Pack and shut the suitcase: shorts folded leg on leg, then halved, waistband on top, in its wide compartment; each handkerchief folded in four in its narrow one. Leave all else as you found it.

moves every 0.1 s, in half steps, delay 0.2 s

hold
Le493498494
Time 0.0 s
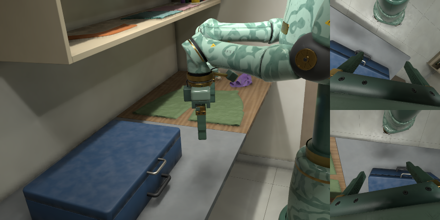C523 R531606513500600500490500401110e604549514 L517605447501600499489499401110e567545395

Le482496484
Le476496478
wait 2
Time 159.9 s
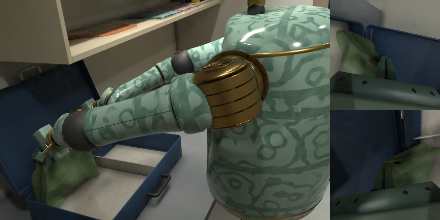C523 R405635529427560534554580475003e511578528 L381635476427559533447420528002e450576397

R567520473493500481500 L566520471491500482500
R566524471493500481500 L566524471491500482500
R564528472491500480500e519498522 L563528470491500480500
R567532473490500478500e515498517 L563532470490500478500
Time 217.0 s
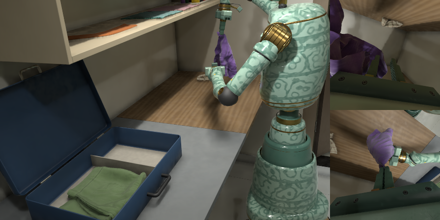C523 R570590705483598496525500403002e627542762 L560641715510514599400500510029e559637589

hold
hold
L499500489
L500502480
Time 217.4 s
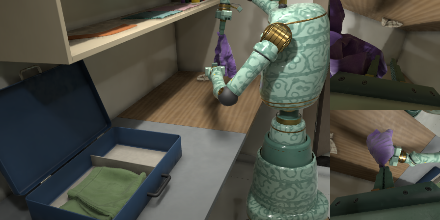C523 R570590705483598496525500403002e627542762 L560641715510514599400500510029e559637589

hold
L500500496
hold
L500500500501500502471
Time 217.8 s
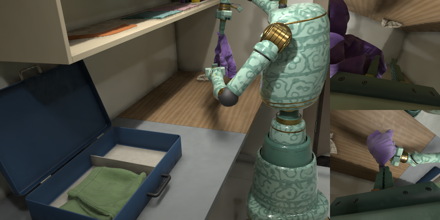C523 R570590705483598496525500403002e627542762 L560641712510514599400500510029e559637586

hold
hold
hold
hold
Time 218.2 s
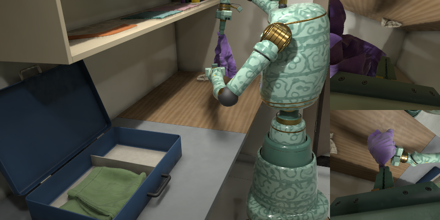C523 R570589705483598496525500403002e627542762 L560642712510513599400500510002e559637586

hold
hold
hold
hold
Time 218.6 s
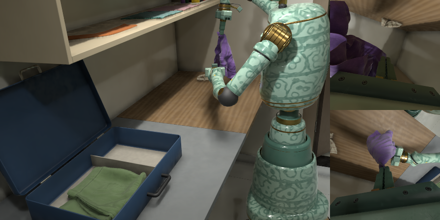C523 R570589705483598496525500403002e627542762 L560642712510513599400500510002e559637586

hold
hold
hold
L500500496497500499500
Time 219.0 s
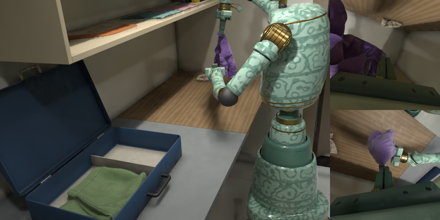C523 R570590705483598496525500403002e627542762 L560642712510513599400500510002e559637586

R500506500500492500500 L493502470486504502500
R498512501500482500500 L483504446475506508500
R496514500500478500500 L480502434470506507500
R496514500500478500500 L480496434470508507500
R496514502500478500500 L481492436469508508500
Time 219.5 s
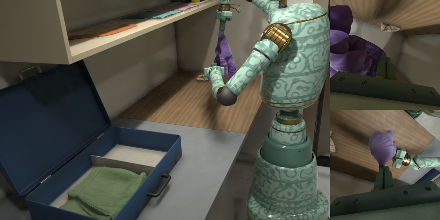C523 R570592705484598494535500406002e627545763 L557642703511528595401498513002e554632579

R498514501502478499500 L482488438469508508500
R498514501502478499500 L484486439468508506500
R497514499500478500500 L484482439468508506500
R496514500500480500500 L484478443469508508500
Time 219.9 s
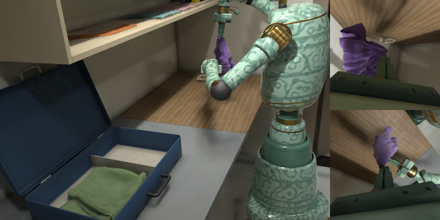C523 R569594705485599492548500412002e625549764 L553640691514547587402495518002e546619570

R496514502500478500500 L486474447469508508500
R496514502502478499500 L487470449468508506500
R498514501502478499500 L487468449466508507500
R497514499500478500500 L488466452467508509500
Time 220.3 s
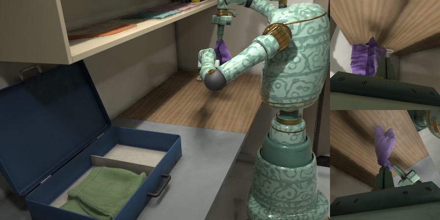C523 R568598706487599490562500421002e623553765 L549635679514566574403494524002e540605567

R497514499500478500500 L490464456469508508500
R498514501500478500500 L491460458468506506500
R496514502500478500500 L490458460468506506500
R496514502500480500500 L493456466468508506500
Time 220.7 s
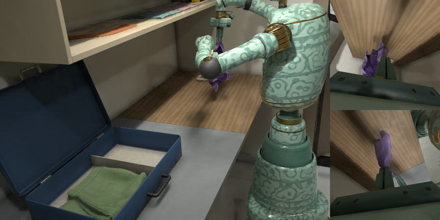C523 R567601706489599489574500433002e622557765 L547628670513582556405495530002e536592568

R496514502502480499500 L494454469468508506500
R498512501502478499500 L495450471467508509500
R497512499500478500500 L499446474467508509500
R497514499500478500500 L500444478469506508500
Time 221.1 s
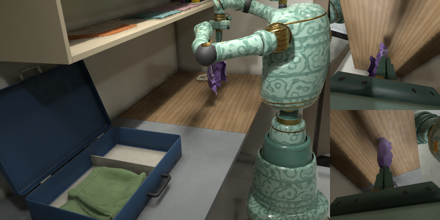C523 R566604706492599488585500447002e620560765 L545617662510594532407497536002e534577573

R496514502500480500500 L501448484470506507500
R498508501500488500500 L500466491480504505500
hold
L501498497
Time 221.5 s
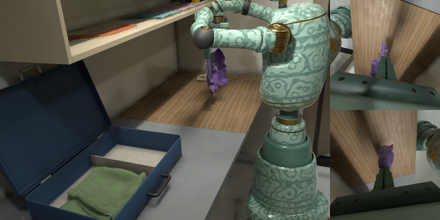C523 R566607706494599487591500458002e619563765 L545608658506599514408500540002e534563580

hold
hold
hold
hold
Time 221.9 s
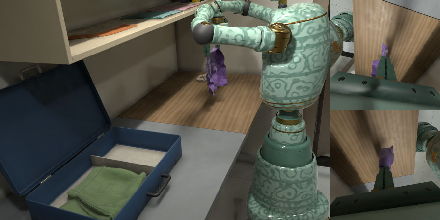C523 R565607706494599487591500459002e619563765 L545607658505599513408500540002e534563580

hold
hold
hold
hold
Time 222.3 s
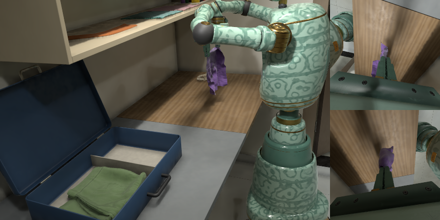C523 R566607706494599487591500459002e619563765 L545607658505599513408500540002e534563580

hold
hold
R502500499502498499528
hold
hold
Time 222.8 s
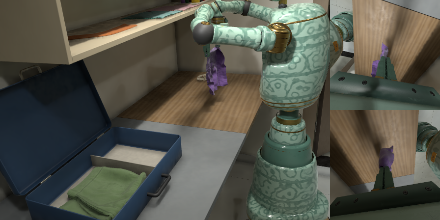C523 R566607706494599487591500459002e619563765 L545607658505599513408500540002e534563580

hold
R508496516500500500510
R523486553
R529488570495500503500 L503496501
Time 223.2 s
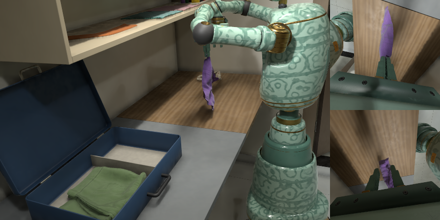C523 R566607706495599487592499460040e620563765 L544607658505599513408500540002e534563580

R518510547483498506500 L505488506502500499500
R501534517476494509500 L504482509504500498500
R494542505471494509500 L502480508503500496500
R493540503471494509500 L503480507503500496500
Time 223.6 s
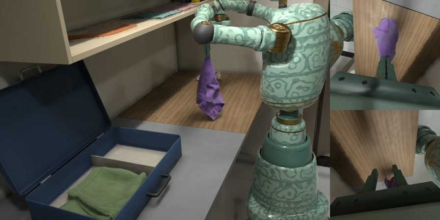C523 R570609717491597477592499462040e631570772 L545605659506599514408500540002e534562581

R495538504469492510500 L506478508504500498500
R497538504469492510500 L506478508504500500500
R495538503469494510500 L504478509505500497500
R493538503471494509500 L504480509
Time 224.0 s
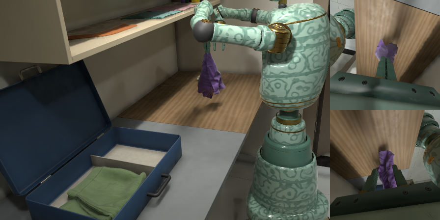C523 R568617718487590458594498467040e639582775 L546601661508598516408501540002e534560581

R495538504471494509500 L504480509504502498500
R496538506469494510500 L506478508504502500500
R496536506469494510500 L506478508504500498500
R496536506471494509500 L504480509504500498500
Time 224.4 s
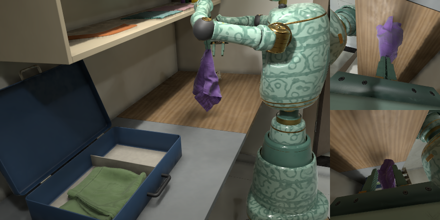C523 R567625719484577438596497472040e645591776 L546597663509598519409501541002e534558582

R496538506471494509500 L504480509505500497500
R496536506472494511500 L503480507
R496536506470496512500 L503478507504500498500
R495530504475496508500 L505482506504500498500
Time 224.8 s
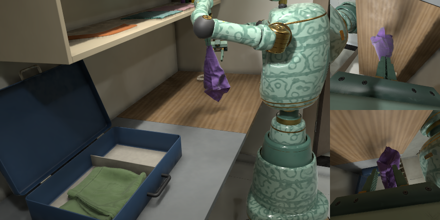C523 R566633720483560422597499477040e648600774 L547593665510597522409501540002e535557583

R498516501486496504500 L504490503
R500504500
hold
hold
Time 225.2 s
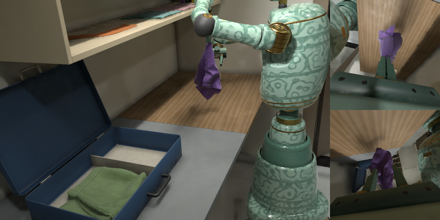C523 R565638721482547414598501480040e648605772 L548590666511597524409501540002e535556583

hold
hold
hold
hold
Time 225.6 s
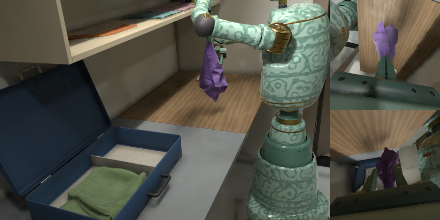C523 R565638721482547414598501480040e648605772 L548590666511597524409501540002e535556583

hold
hold
hold
hold
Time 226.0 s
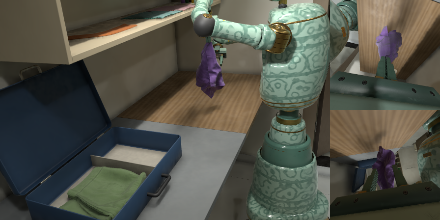C523 R565638721482547414598501480040e648605772 L548590666511597524409501540002e535556583

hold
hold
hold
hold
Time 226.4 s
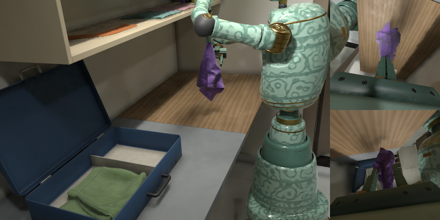C523 R565638721482548414598501480040e648605772 L548590666511597524409501540002e535556583

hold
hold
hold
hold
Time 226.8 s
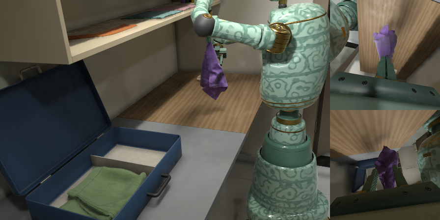C523 R565638721482548414598501480040e648605772 L548590666511597524409501540002e535556583

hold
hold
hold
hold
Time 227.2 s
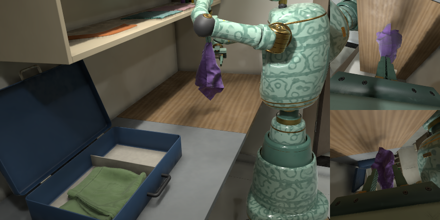C523 R565638721482548414598501480040e648605772 L548590666511597524409501540002e535556583

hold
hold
R500500482495512503500
R499502465491524504500
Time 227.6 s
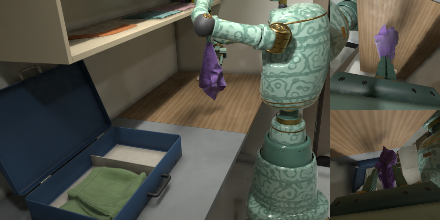C523 R565638721482548414598501480040e648605772 L548590666511597524409501540002e535556583

R501502460489528505500
R502502462487528506500
R500504462487530506500
R500504462487528506500
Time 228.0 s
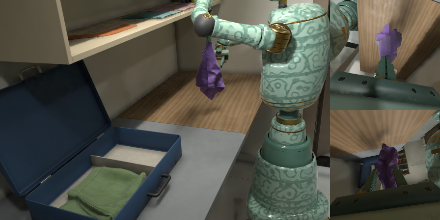C523 R565639714467541415593502465040e656607772 L548590666511596524409501540002e535556583

R500504462487528506500
R500502462487528506500
R500502462487530506500
R501502464489528505500
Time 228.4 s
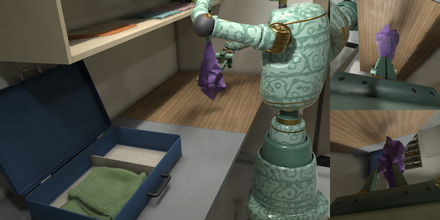C523 R565640706448531421584501446040e663611771 L548590666511597524409501540002e535556583

R500500478493516503500
hold
R500500500
hold
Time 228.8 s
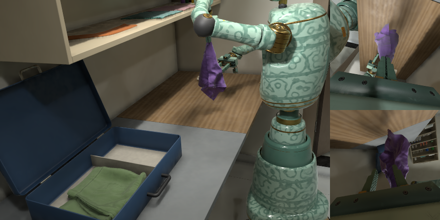C523 R565640700435524428575500433040e665613770 L548590666511597524409501540002e535556583

hold
hold
hold
hold
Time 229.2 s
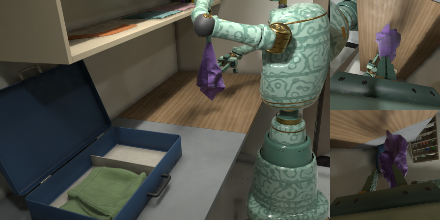C523 R565640700435524428575500433040e665613770 L548590666511597524409501540002e535556583

hold
hold
hold
hold
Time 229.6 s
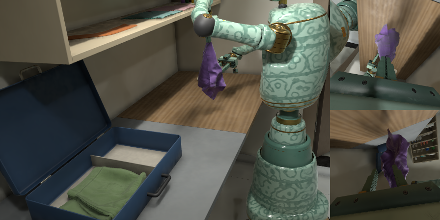C523 R565640700436524428575500434040e665613770 L548590666511597524409501540002e535556583

hold
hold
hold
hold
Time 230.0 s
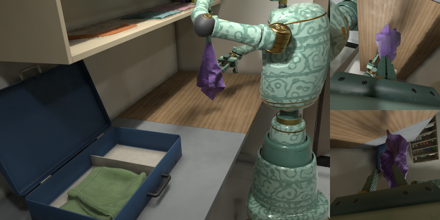C523 R565640700436524428575500434040e665613770 L548590666511597524409501540002e535556583

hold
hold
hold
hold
